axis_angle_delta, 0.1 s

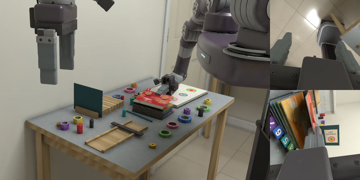R 250 -398 73, 45 86 -22, 11 19 98, 1. L 466 338 361, 0 0 -100, 0 -100 0, 94. Base. Camera 284 873 515, 6 -95 -32, -99 -8 6

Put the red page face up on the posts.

right position: 0.1 0.0 -0.1; rotation: -0.86 -0.11 -0.49 0.1; gripper: 0.0
left position: 0.0 0.0 0.0; rotation: -0.65 -0.76 0.03 0.1
base: 0.0 0.0 0.0
